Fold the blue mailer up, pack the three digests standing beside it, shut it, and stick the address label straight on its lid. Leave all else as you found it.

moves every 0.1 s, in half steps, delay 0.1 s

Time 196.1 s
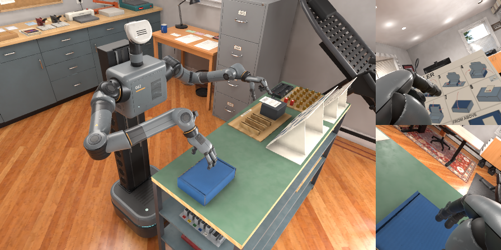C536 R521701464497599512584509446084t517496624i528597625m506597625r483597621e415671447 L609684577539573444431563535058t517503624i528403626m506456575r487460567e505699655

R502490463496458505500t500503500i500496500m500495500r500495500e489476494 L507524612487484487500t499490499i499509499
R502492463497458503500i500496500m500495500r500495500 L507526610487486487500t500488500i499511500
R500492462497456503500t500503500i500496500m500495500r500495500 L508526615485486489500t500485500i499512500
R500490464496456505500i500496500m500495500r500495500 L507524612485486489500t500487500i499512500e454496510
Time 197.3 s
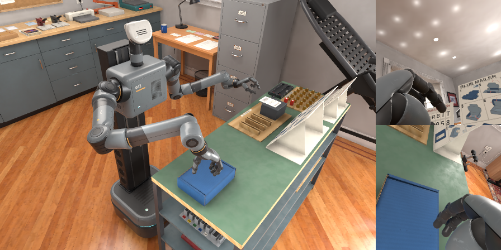C536 R520696440483598493590518540060t517505624i527583625m506579625r485579621e421662446 L614701622567537436449586496012t517474624i525436625m506456575r487460567e483717642

R500496481497476503500i500495500m500495500r500495500 L500500500t500499500i500497500r500500501
Rt500502500i500495500m500495500r500495500 Lm500500501r500500501
Rt500502500i500495500m500495500r500495500
R498500499500500500500t500502500i499495500m500495500r500495500
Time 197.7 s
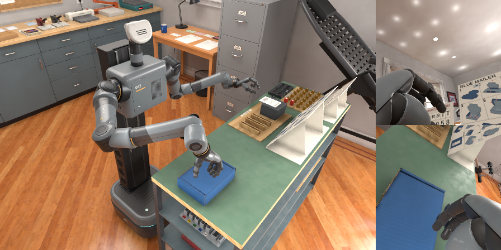C536 R520695436483598489582521553051t517507624i526576625m506572625r485572621e426660447 L614701622567538436449586497011t517473623i525435625m506456575r487460567e483717642

R500500500t500503500i499494500m500495500r500495500
Rt500503500i499494500m500495500r500495500
Rt500504500i499494500m500495500r500495500
Rt499504500i499494500m500495500r500495500
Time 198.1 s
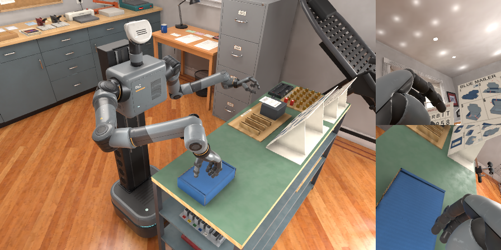C536 R520695436482598489582521553043t517509624i526570625m506567625r486567621e426660447 L614701622567538436449586497011t517472623i525434625m506456575r487460567e483717642

Rt499506500i499494500m500495500r500495500
Rt500507500i499494500m500495500r500495500
Rt500508500i499493500m500495500r500495500
Rt500508500i499493500m500495500r500495500
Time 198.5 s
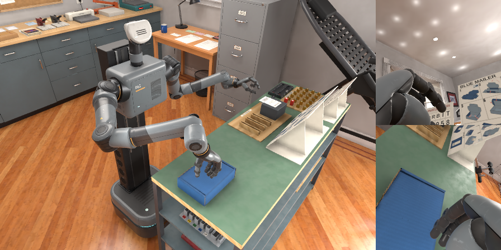C536 R520695436483598489582521553030t517516624i525563625m506561625r486561621e426660447 L614701622567538436449586497011t517472623i525434625m506456575r487460567e483717642

Rt500509500i499493500m500494500r500495500
Rt500509499i499493499m500494499r500495500
Rt500509499i499493499m500494499r500495500
Rt500508500m500496500r500496500
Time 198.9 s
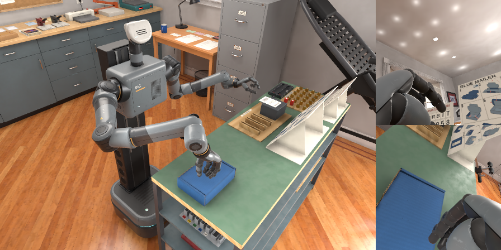C536 R520695436483598489582521553010t517527624i524553625m506553624r487554621e426660447 L614701622567538436449586497011t517472623i525434625m506456575r487460567e483717642

Rt500506500i500498500
Rt500505500
Rt500507500 L500502500501500498500
Rt500506500 L504516493499500497500
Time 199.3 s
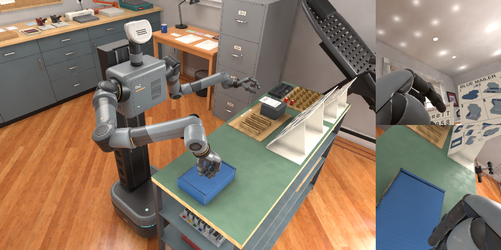C536 R520695436483598489582521553000t517534624i524551625m506551625r487552621e426660447 L614701622567537436449586497011t517472623i525434625m506456575r487460567e483717642

Rt500506500 L508532484496500494500
R500500500i500499500 L511540479494502494500
Rt501509497i500495498m500497499 L513538479494502494500
Rt503521491i499487495m500494497 L516526478
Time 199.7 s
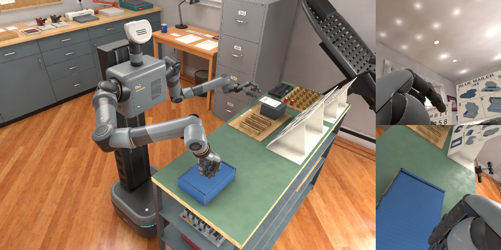C536 R520695436483598489582521553000t517539624i524552625m506551625r487552621e426660447 L616707619568533434452588494011t517472623i525434625m506456575r487460567e486721635

Rt504527487i499484492m500492495 L520514477498500499500
Rt503518492i499489495m500495497 L523506476
Rt502508496i500494497m500498499 L520502477
Rt501500500i500499500m500501501 L519500481
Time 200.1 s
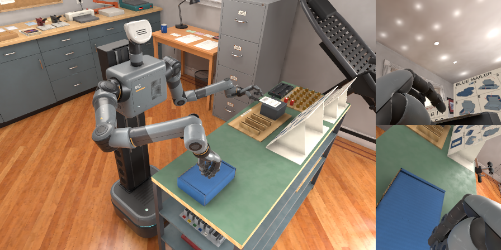C536 R520695436483598489582521553000t516543622i524551624m506549624r487552621e426660447 L621710613568531434453588493011t517472623i525434625m506456575r487460567e491722630

Rt500499500i500499500 L518500485
Rm500501500 L512500489
Le503498505
hold
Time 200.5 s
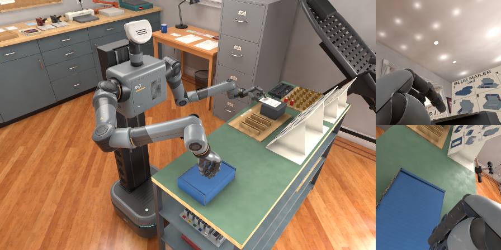C536 R520695436483598489582521553000t516540623i524552625m506550624r487552621e426661447 L623710611568531434453588493011t517472623i525434625m506456575r487460567e493722629

hold
Rm500499500
hold
Lt500496500i500504500
hold
Rt501502499 Lt500496500
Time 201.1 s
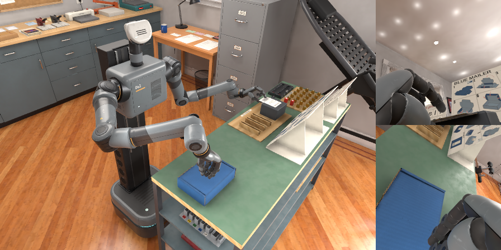C536 R520695436483598489582521553000t516540623i524552625m506550624r487552621e426661447 L623710611568531434453588493010t517472623i525435625m506456575r487460567e493722630

Ri500498499 Lt500496500i500504500
Li500504500
Lt500497500i500504500
Lt500497500i500504500
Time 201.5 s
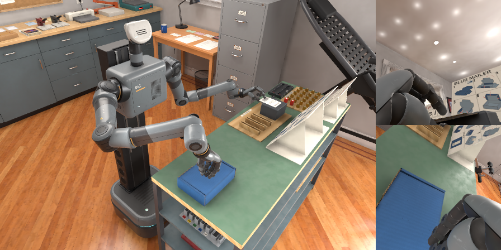C536 R520695436483598489582521553000t516540622i524551625m506550624r487552621e426661447 L623710611568531434453588493002t517467623i525440625m506456575r487460567e493722630

Lt500497500i500504500
Lt500496500i500505500
Lt500496500i500505500
Lt500496500i500500499
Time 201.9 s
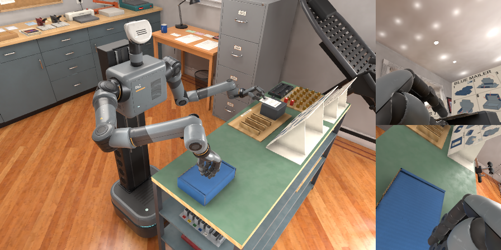C536 R520695436483598489582521553000t516540622i524551625m506550624r487552621e426661447 L623710611568531434453588493000t517463623i524445625m506456575r487460567e493722630

Lt500496500i500499499
Lt500501500i500503499
Lt500497498i499508498m500500499r500500499
Rt501503500i500498499 Lt500497498i499509498m500500497r500500497
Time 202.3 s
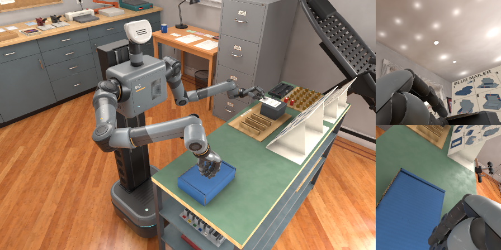C536 R520695436483598489582521553000t516540622i524551625m506550624r487552621e426661447 L623710611568531434453588493000t517460624i524444625m506456575r487460567e493722630

Lt500495498i499509497
Lt501494499i499509497m500500497r500500497
Lt501493498i499510496m500500497r500500497
Lt501492498i499511496m500500497r500500497
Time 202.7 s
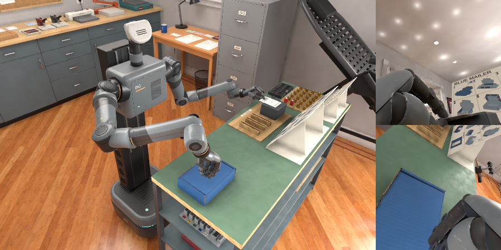C536 R520695436483598489582521553000t517541623i524552624m506550624r487552621e426661447 L623710611568531434453588493000t517460623i524447625m506456571r487460563e493722630

Lt502491497i499512495m500500497r500500497
L500498500t502490496i499513494m500500497r500500497
Rt500502499 L501490498m500500497
L503480497t501492497i499511496m500500497r500499497
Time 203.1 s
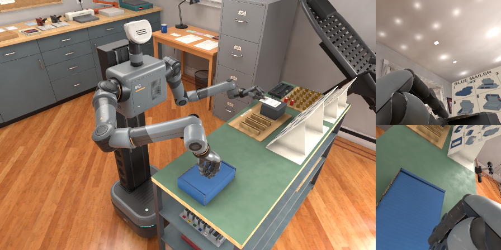C536 R520695436483598489582521553000t517541623i524552624m506550624r487552621e426661447 L623710611568531434453588493000t517459623i524448625m506456568r487460560e493722630

L504474495t501496499i499506498m500500497
L507468492t501498499i500505498m500499498r500499499
L510462489t501497499r500499500
Rt501503500 L512454489m500500501
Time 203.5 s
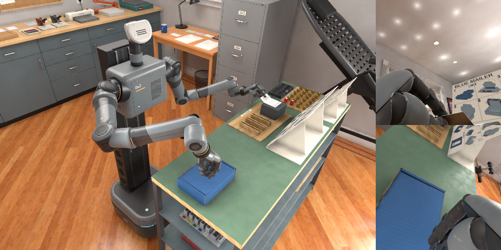C536 R520695436483598489582521553000t516540623i524552624m506550624r487552621e426661447 L624704610568531434453588493000t517459623i524448625m506456564r487459558e494721633

L511442491
L502440482t501496499r500500501e504478539
L484450459497498501500e486476548
Rt500502499 L470466444
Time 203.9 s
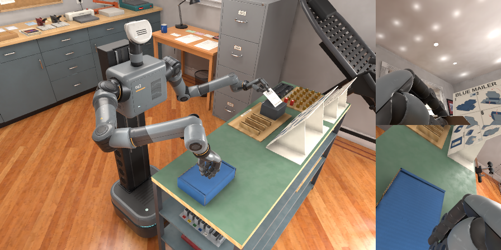C536 R520695436482598489582521553000t516541623i524552625m506550624r487552621e426660447 L626692606568531434453588493000t517459623i524449624m506456565r487458558e495716641

L467480442497498501500
L470488445497498501500e494418599
L470492445496498501500t502495499i500505498e515370623
L464500439494498504500t502494498i500507497m500500499r500500499
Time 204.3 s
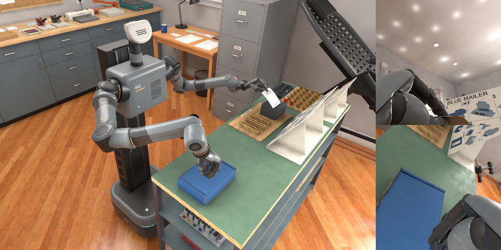C536 R520695436482598489582521553000t516541623i524552625m506550624r487552621e426661447 L620688594569531434452587491000t517459623i524449624m506456566r487458559e492707654

L450494416494498504500t502493498i500508497
Rt501502499 L442494396496496505500t502492497i499510496m500499498r500499498
L439494393496496505500t502491497i499511496
L439492393494496506500t502490496i499511495
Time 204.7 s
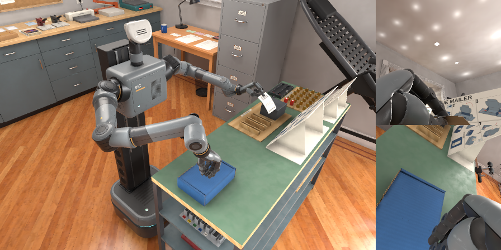C536 R520695436483598489582521553000t516541623i524552624m506550624r487552621e426660447 L607687574569530435449585486000t517459623i524449624m506455564r486458557e502685666

L440492395494498506500i499511495
L441492394496498505500t503489496i499511495
L441492394496498505500e547542448
L439492393494498504500
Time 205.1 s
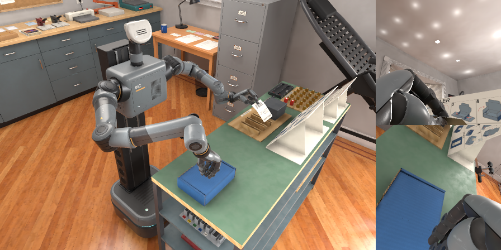C536 R520695437483598489582521553000t517541623i524552624m506550624r487552621e426660447 L596686554570531435446582481000t516459622i524450624m506455564r486457557e510687661

L437492392494498504500
L437494394496498507500
L434494395496498507500
L432498401494498504500
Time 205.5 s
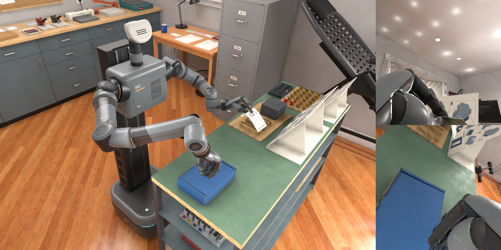C536 R520695436483598489582521553000t517541623i524552624m506550624r487552621e426660447 L582685531570531436444579476000t516458622i524449624m506455564r486457557e519701644

L430502402495498503500t503492497i499509496
L424506405497498503500t503493498i499508497
L421510410496500505500t503497500i500504499
L416512412m500500501r500500501
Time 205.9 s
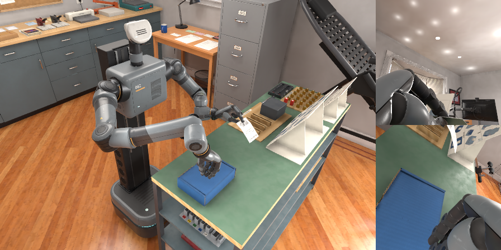C536 R520695436482598489582521553000t517541623i524552624m506550624r487552621e426660447 L565685507571531437442576472000t516459622i524449624m506455564r486457557e518716616

L415514414497500503500t502496499
L415516414495500503500m500501502r500501501
L415516414497500503500r500501501e469514405
L413516414497500503500e478500402
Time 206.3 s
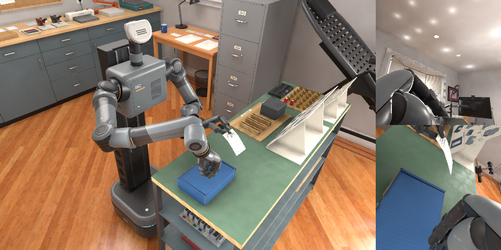C536 R520695436482598489582521553000t517541623i524552624m506550624r487552621e426660447 L546689488571531436440574469000t517459623i524449625m506455565r487458558e512721595

L414516416497500503500i499506497e473492404
L414516416496500505500t502494498i499507497e460490406
L414516416496500505500t502495498i499505498e451486407
L430512432t502494498i499506498m500500499r500500499
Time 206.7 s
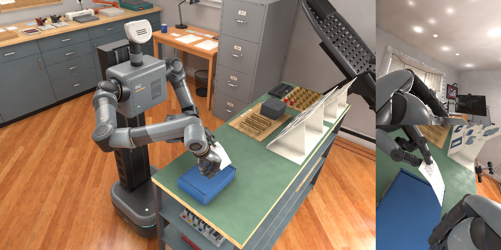C536 R520695436482598489582521553000t517541623i524552624m506550624r487552621e426660447 L530692472570531436439572467000t516459623i524449624m506456566r487458558e506719579

L463506466t502493498i499508497r500499499
Lt503491497i499509496m500499498
L503500503t503493498i500508497r500499499
Lt503496499i500504498
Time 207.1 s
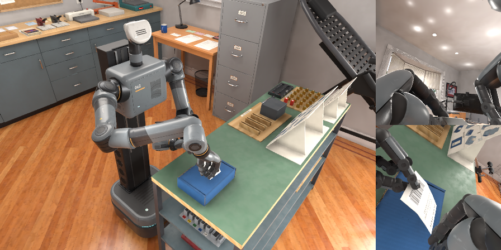C536 R520695436483598489582521553000t517541623i524552624m506550624r487552621e426660447 L520694463570531436438571466000t516459623i524449624m506455564r486457557e500717569

Lm500500501r500500501
Lr500501501
L500500500t502496499m500501502
hold
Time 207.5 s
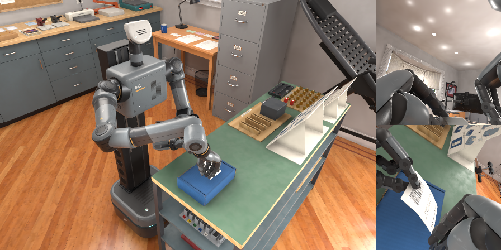C536 R520695436483598489582521553000t517541623i524552624m506550624r487552621e426660447 L520694463570531436438571467000t517459623i524449624m506455564r486457557e501717569

L500500500
hold
hold
L514508484509498492500
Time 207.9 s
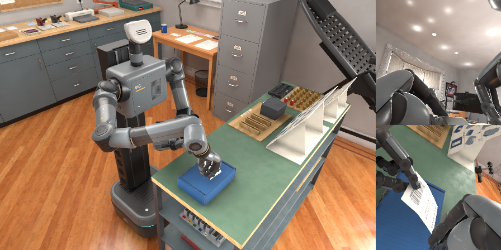C536 R520695436483598489582521553000t517541623i524552624m506550624r487552621e426660447 L520694463570531436438571467000t517459623i524449624m506456566r487458558e500717569

L527518471516496484500
L517522480513498486500
R503504503 L498522499506500494500r500500501
R518518523 L487522513503500499500
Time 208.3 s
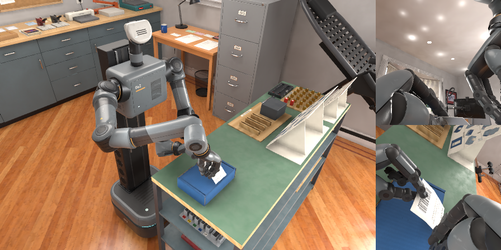C536 R521695436483598489582521553000t517540623i524552624m506550624r487552621e426661447 L524698459574530440445579472000t517459623i524449624m506456566r487458558e502716568

R534534543 L484522516
R542544552 L487526514
R542548552 L487530513
R526550542 L488530511e501504509
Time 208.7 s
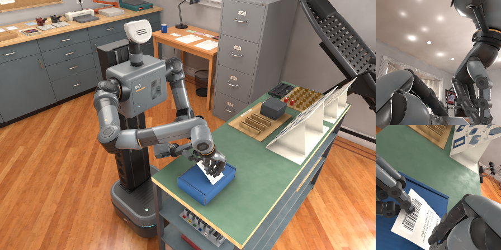C536 R528703445482598489582521553000t517540623i524552624m506550624r487552621e430664449 L521703462574530440445579472000t517459623i524449624m506456566r487458559e500718570

R513548532 L489526509
R502538518e497512501 L494516504
R499530508 L500508500
R497524501500502500500 L503504499
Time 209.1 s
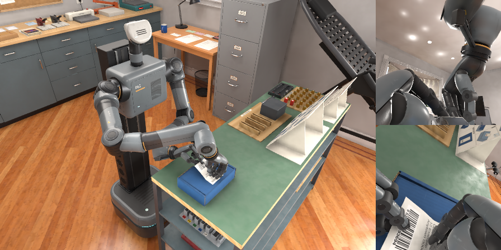C536 R530712451482598489582521553000t517540623i524552624m506550624r487552621e432668450 L519708463574530440445579472000t517459623i524449624m506456566r487458559e500718571

R497526501 L503502497t502496498i499506498
Li499505498
R494520498 Lt503494498i500506498
Rt501504499i500501501 L501500498t503492498i499507498m500499499r500500499
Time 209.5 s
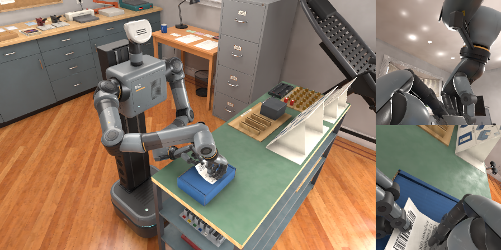C536 R531713452483598489583520552000t516539623i524548623m506550624r487552621e432669450 L519708463574531440445579472000t516460623i524449624m506456566r487458559e500718571

Lt503490497i499508497
Rt501504499i500502501 Lt502492498i499507497
Rt501504499 Lt501497499i500502499m500501500
Lt500501500i500499500m500501501r500500501
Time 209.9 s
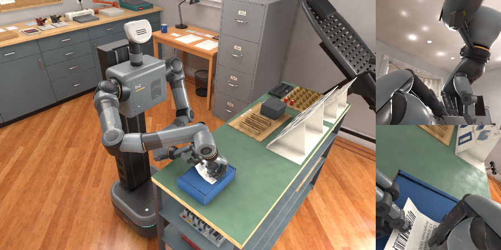C536 R531713452483598489583520552000t516538623i524548623m506550624r487552621e432669450 L519708463574531440445579472000t516460623i524449624m506455565r487458558e500718571

Rt501503499i500503501 Lt500502500i500498500
Lt501502500i500498500
Lt501501499i500497500
Lt502504499i501492500m500500501r500500501
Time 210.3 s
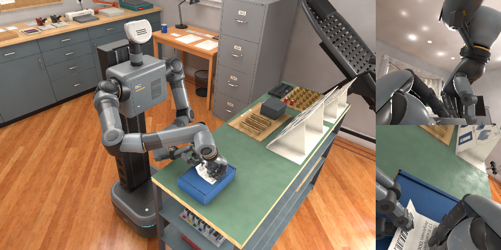C536 R530713452483598489583520552000t516538623i524548623m506549624r487552621e432669450 L520708463574530440445579472000t515465624i524447625m506456566r487458559e500718571

Lt502505499m500500505r500501504
Rt500503499 Lt503506500m500500506r500502506
Ri500504501 Lm500500506r500502506
Lt503503501m500500505
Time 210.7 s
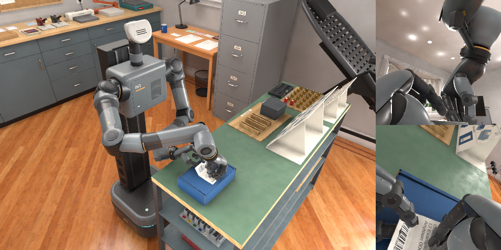C536 R530714452483598489583520552000t515538623i524548623m506549624r487552621e432669450 L520708463574530440445579472006t515471623i525440625m506456571r487460564e500718571

Lt503502501r500500502
Lt503501501
R494516498 L499500496i500499500r500500501
R492516499t501502499 L502500494t503501500
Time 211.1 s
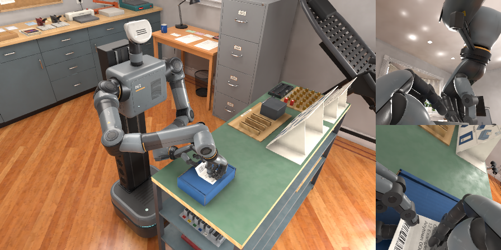C536 R530714452483598489583520552000t515538623i524548623m506549623r487552621e432669450 L520708463574530440445579472007t516471624i525439625m506456574r487460566e500718571

R489516502 L503500492t503501500
R485516506 L504498493
R484516509 L504498493
R484516509 L503500492
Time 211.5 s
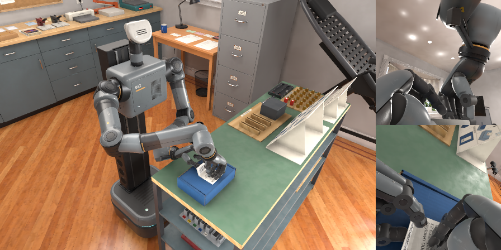C536 R529714453483598489583520552000t515538623i524548623m506549624r487552621e431669450 L521707463574530440445579472007t518471623i525439625m506456574r487460567e500718571

R487516506 Lt502501501
L496498499t501500501
L493500508t498499500
L489500513t498497499
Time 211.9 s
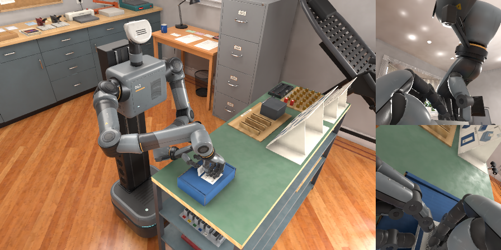C536 R528714454483598489583520552000t515538623i524548623m506548623r487552621e429670450 L520707463574530440445579472008t518471624i525439625m506456574r487460567e500718571

L485498514
L483500513t499498500
L484500516
L485498518
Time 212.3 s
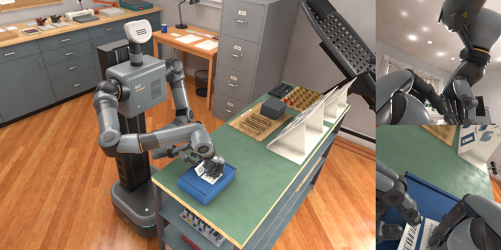C536 R528714454483598489583520552000t515538623i524548623m506548623r487552621e429670450 L516707466574530440445579472005t517469624i525439625m506456574r487460567e499720573

L486490523
L486484529
L486480535e509506522
L488480536
